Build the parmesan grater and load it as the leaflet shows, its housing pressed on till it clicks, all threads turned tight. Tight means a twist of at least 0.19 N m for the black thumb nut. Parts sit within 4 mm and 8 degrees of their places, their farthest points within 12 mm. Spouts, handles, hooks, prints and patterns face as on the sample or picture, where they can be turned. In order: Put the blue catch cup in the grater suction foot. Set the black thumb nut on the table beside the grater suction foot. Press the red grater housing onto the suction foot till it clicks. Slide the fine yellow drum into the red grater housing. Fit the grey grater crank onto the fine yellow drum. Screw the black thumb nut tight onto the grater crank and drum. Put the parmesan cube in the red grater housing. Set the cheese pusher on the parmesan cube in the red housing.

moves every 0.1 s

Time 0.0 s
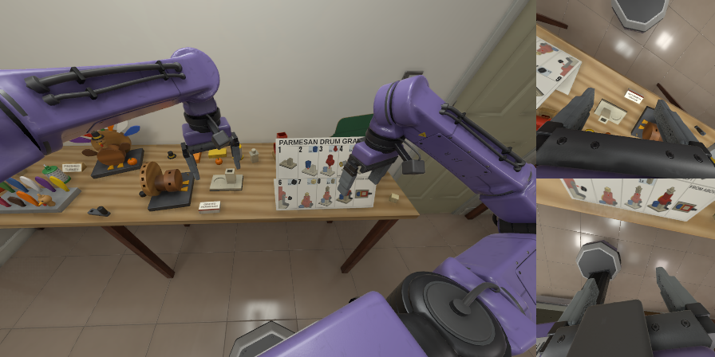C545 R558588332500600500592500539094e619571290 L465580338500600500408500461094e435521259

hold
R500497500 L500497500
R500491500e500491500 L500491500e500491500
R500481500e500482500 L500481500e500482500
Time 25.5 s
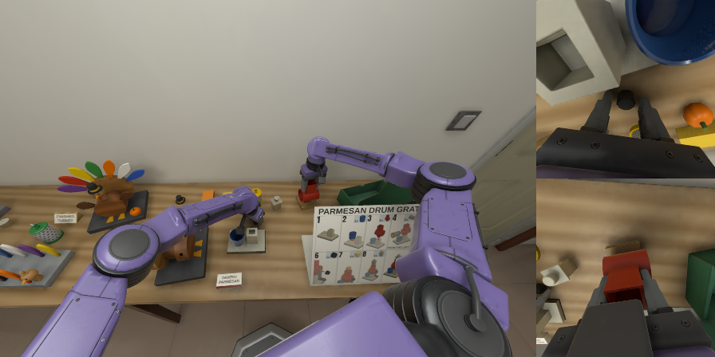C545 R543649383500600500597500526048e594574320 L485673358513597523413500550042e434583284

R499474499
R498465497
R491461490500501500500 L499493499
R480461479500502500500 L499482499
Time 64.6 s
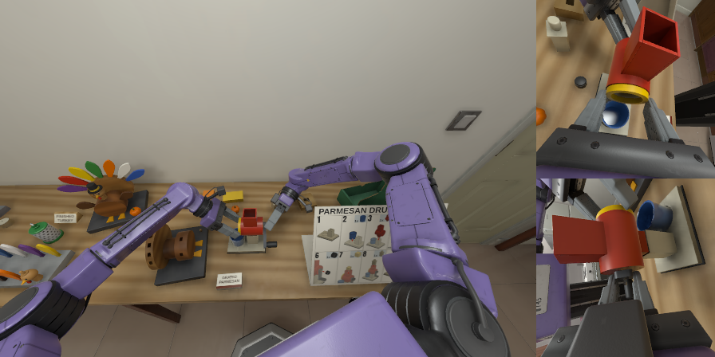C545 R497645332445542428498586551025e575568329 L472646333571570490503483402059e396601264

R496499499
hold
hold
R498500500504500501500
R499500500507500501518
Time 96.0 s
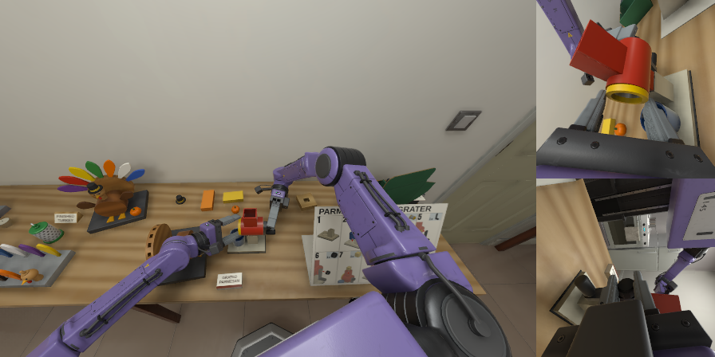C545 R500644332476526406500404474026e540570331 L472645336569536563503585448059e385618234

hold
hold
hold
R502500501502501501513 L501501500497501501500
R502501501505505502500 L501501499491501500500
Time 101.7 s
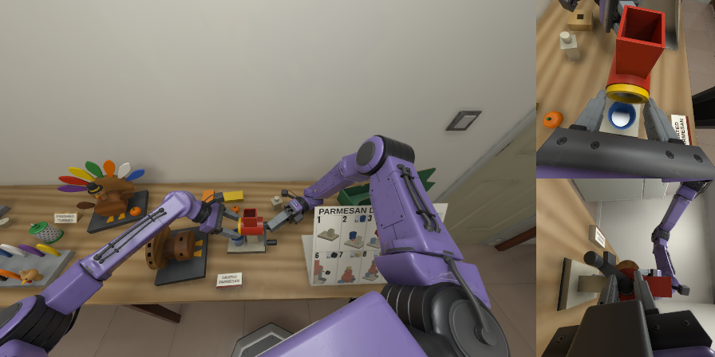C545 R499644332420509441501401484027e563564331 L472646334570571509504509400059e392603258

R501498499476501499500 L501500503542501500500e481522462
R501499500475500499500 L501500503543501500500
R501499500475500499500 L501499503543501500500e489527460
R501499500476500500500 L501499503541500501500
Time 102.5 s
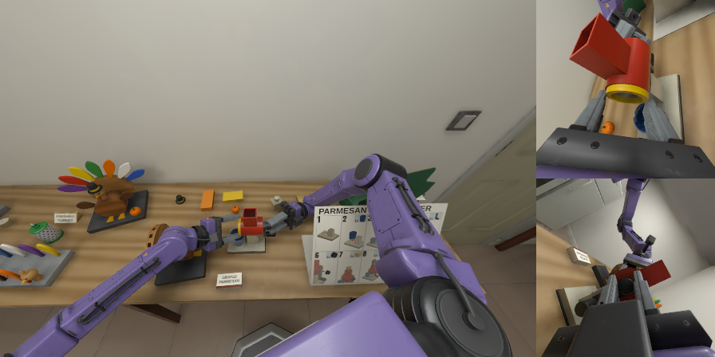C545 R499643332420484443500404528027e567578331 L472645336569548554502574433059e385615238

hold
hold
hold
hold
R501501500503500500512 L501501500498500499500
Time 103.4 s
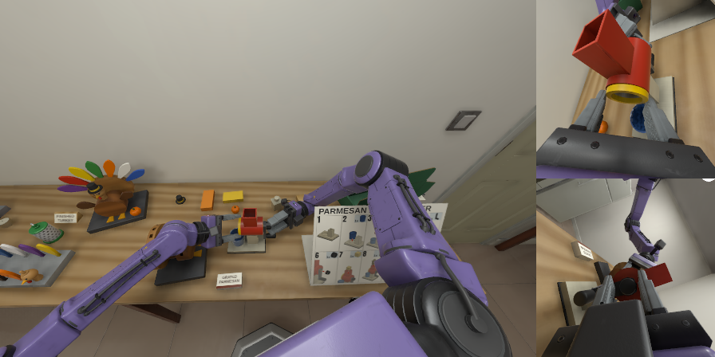C545 R499643332419490442500402517039e566575331 L472645336570553548503565424059e385613241

R500502500531499501500 L502502497462500499500
R500502500532499501500 L502502496461500499500
R500502501532499501500 L502502496461500499500e516482536
R501502501532500501500 L502501496460500499500e519482536
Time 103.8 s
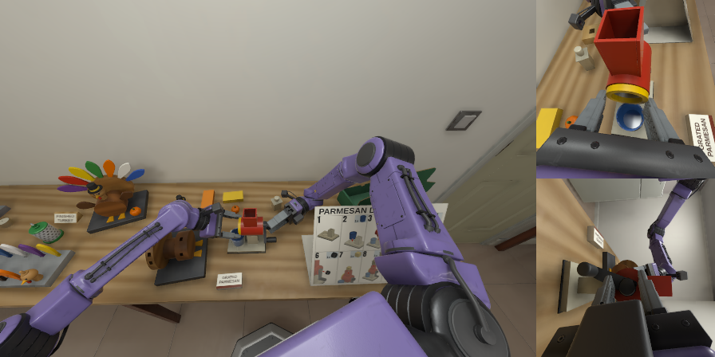C545 R499644332420511442501402480039e564565331 L472646334571568519503523403059e388607252

R501502501531500500500 L502501496461500499500e523484536
R501502501528500500500 L502500496466500499500e522486531
R501501501522500500461 L502500497473500500500e520490524
R501501500514500500500
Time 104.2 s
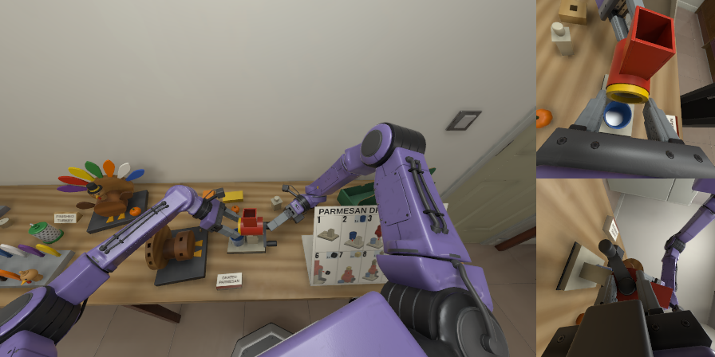C545 R499645332419527447501412453027e562555329 L472646333571570493503487401059e394602262

R501500499505500500500 L502500499495500500500
R501500499494500500500 L502501500511500500500
R501499499485499500500 L502501501525500500500
R501499499479499499500 L501501503535500500500e477515468
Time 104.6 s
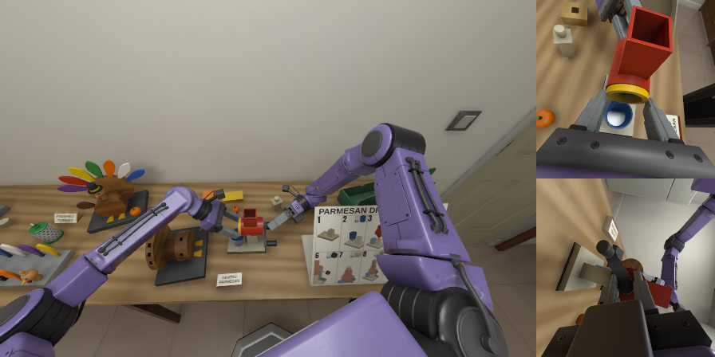C545 R499645332419524446501409458026e562556329 L472646334571571501503498400059e394602261

R501498499476500499500 L501501503540500500500
R501498499476500500500 L502500503542501500500e481523461
R501499499475500500500 L502500503543501501500
R501499499475500500500 L502499503543500501500
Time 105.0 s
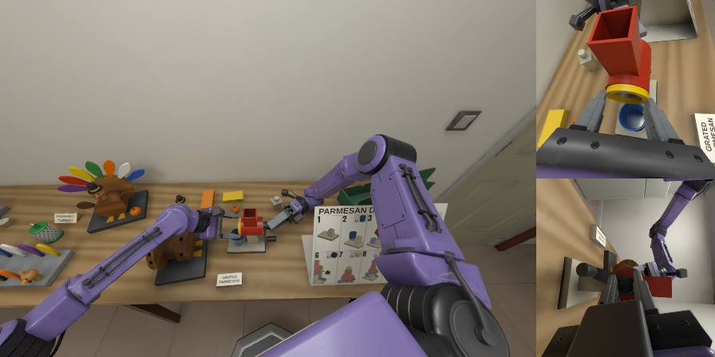C545 R499644332420512442500402479026e564563331 L472646335570566527503535407059e387608250

R501498499476500500500 L502499503542500501500e492525461
R500499499479500500500 L502499502537501500500
R500499499483500500500 L502499502530501500500
R500500500488499500500 L502499501520500500500
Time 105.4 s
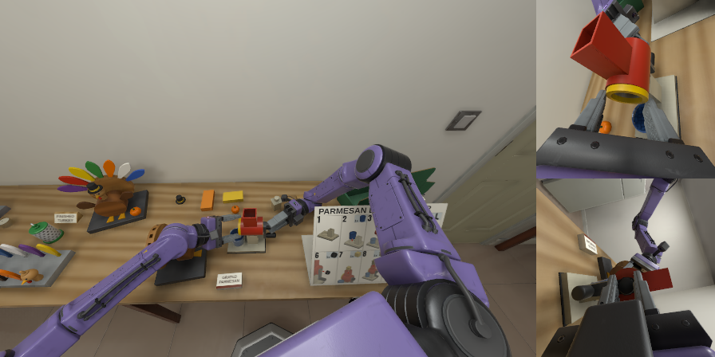C545 R499644332419497441500400505026e565570331 L472645336569550552502571430059e385614240

hold
R501500500
L502500500
hold
hold
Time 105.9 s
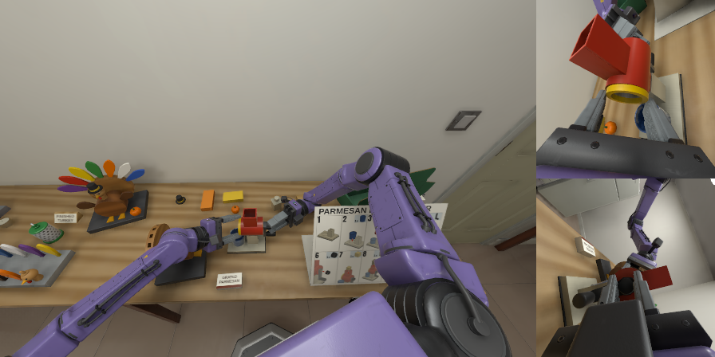C545 R499643332420495441500400509026e566572331 L472645336569547555502575434059e385615237

R501501500503500500513 L502501500498501499500
R501501500507501500500 L502501500493501499500
R500501500515503501500e496482499 L502502499483500499500e502492515
R500501500523505501500 L502502498473500499500
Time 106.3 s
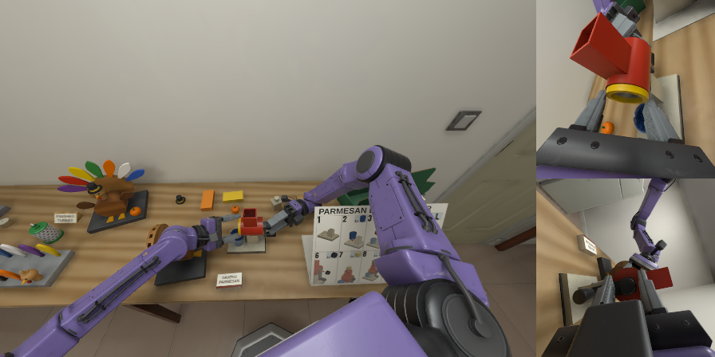C545 R499644332419499441500400503039e565570331 L472645336570550552502570429059e385614239

R499501501528506502500 L502502497466500499500e506483530
R500502501531506502500 L502502497462500499500
R500502502532506502500 L502502496461500499500e512481536
R500502501532506502500 L502502496460500499500e516482536
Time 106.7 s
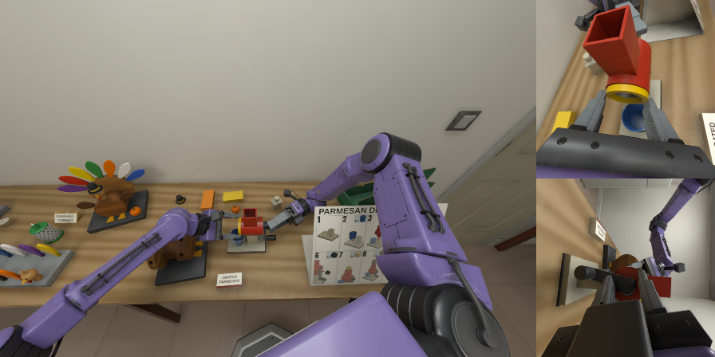C545 R499644332415512448501403476039e565561330 L472646335570563533503543410059e387608249

R500502502532506503500 L502501496460500499500e520483536
R501502501531505504500 L502501496461500499500e523484536
R501501502527504504500 L502500497466500500500e523486532
R500501501522503503461 L502500497473500500500
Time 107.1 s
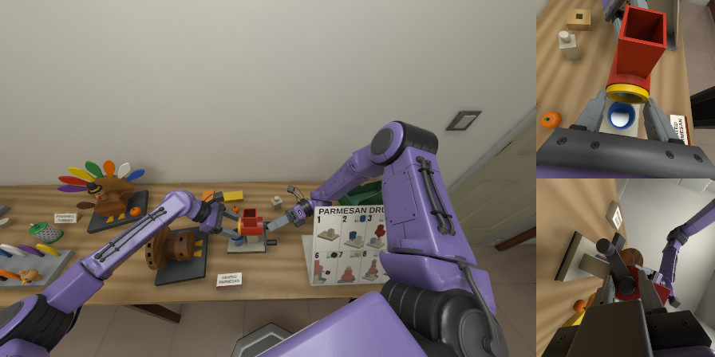C545 R498645333412525460502417445039e567553327 L472646334571570504503502400059e393603260

hold
R500500500505501501500 L502500499495500499500
R500500500494501500500 L502501500511500500500
R500499500485501500500 L502501502525500500500
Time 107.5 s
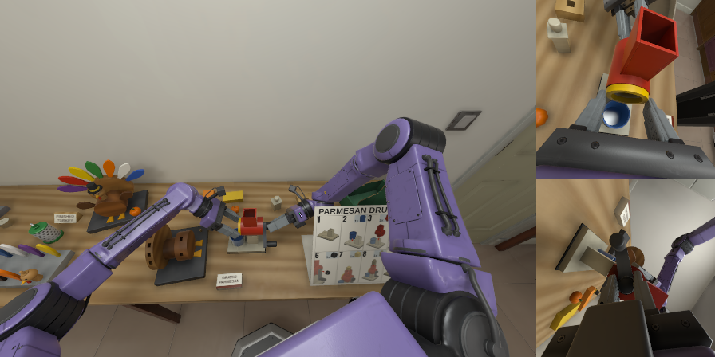C545 R498645333411528465502425434027e568552327 L472646333571570493503486401059e395601263

R500499499479501500500 L502501502535500500500e477516468
R500499499477501500500 L502500503540500500500
R500499499476501500500 L502500503542500500500e481523461
R500499500475501500500 L502500503543500500500
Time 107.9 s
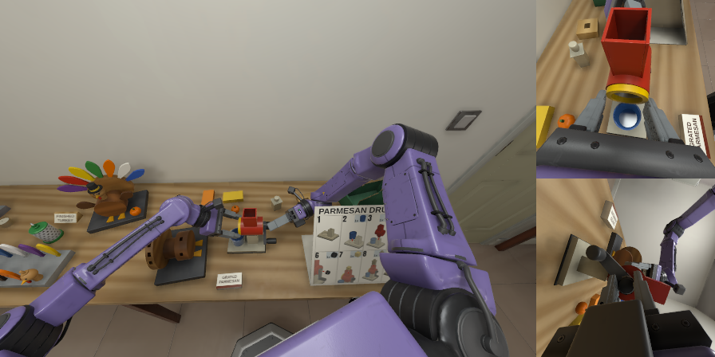C545 R498644333411520459502411454027e568556328 L472645335570569520503525403059e388605253

R500499500475501500500 L502500503543500500500e489526459
R500499500476501500500 L502499503542500500500
R500499500479501500500 L502499502537501500500
R500500500483501500500 L502499501530501500500
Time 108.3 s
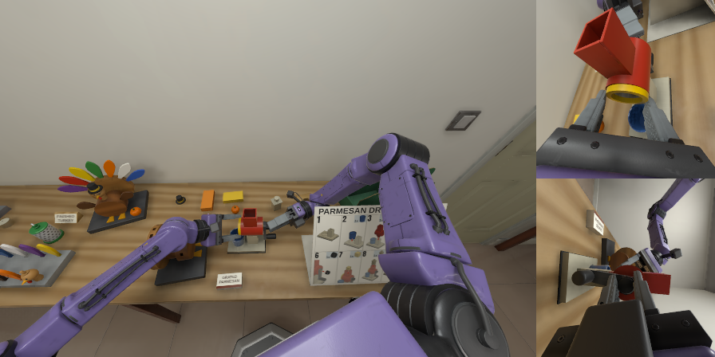C545 R498644333411509455501402478027e569563330 L472645336569555547502564423059e385613242

R500500500488501500500 L502499501520500500500
Le501510490
hold
hold
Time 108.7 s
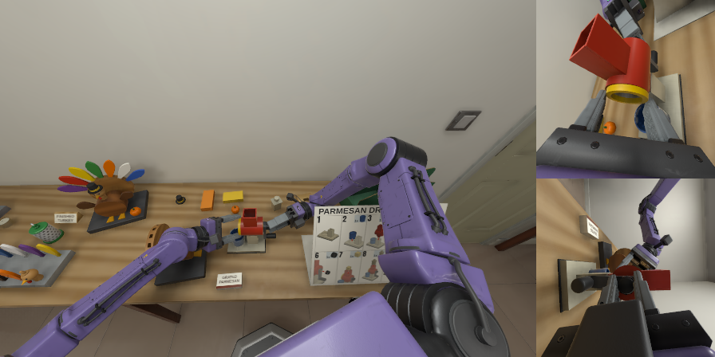C545 R498644332411505455501401487027e569565330 L472645336569547555502575433059e385615238

hold
hold
R500501501503500500513e497496500
R501501500508499500500e494492500
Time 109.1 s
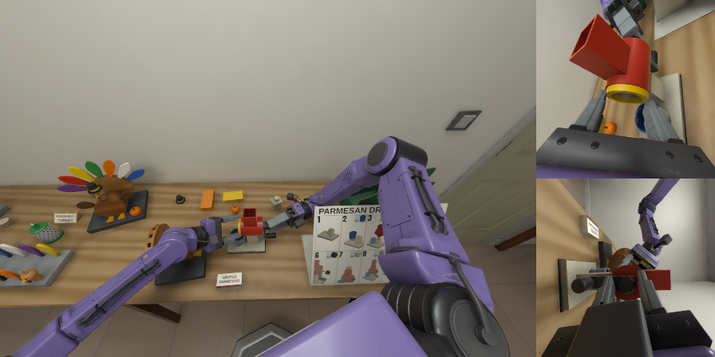C545 R498644333411506455501401486040e569564330 L472645336569546555502575434059e385615237

R501501500519496499500
R501502500529493498500
R501502501536491497500
R501503501538490496500
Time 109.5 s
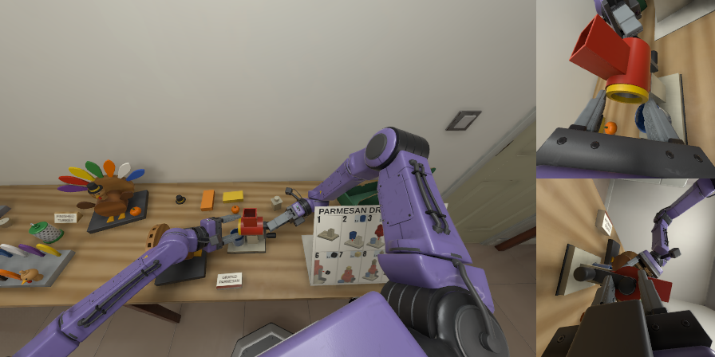C545 R498644332414518453501407463040e566558329 L472645336569546556502575434059e385616237

R502502501535491496500
R502502501528493496461
hold
R502501500504497498500
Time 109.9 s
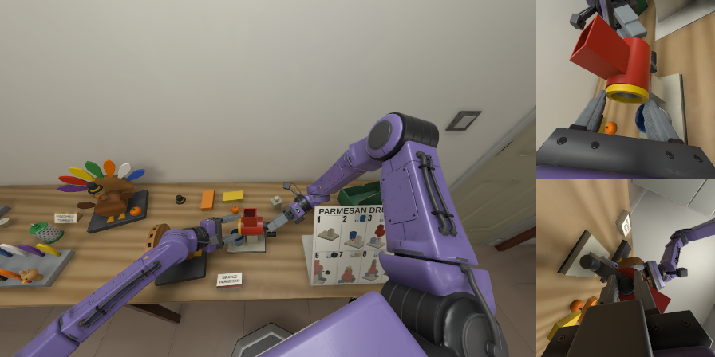C545 R499645333418537456501424435027e563549327 L472645336569546556503576435059e385616237

R502500499487498499500e495511505
R502499498471498499500
R502498498460498499500 L502500500
R502497498454498498500
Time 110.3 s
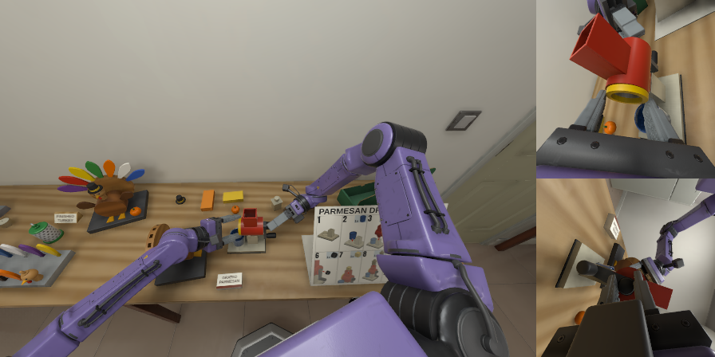C545 R499645332419524447501410457027e562555329 L472645335569547555503574433059e385616237

R502497498452499498500
R502497498452499499500
R502497499457499499500
R502498499464499499500
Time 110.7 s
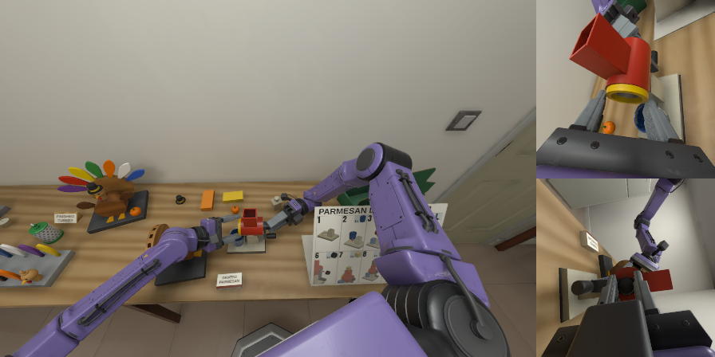C545 R499644332419499441500400502027e565569331 L472645335569548555503573432059e385615237

R502498499476499500500 L502500500504501500500
R502499499485500500500
hold
hold
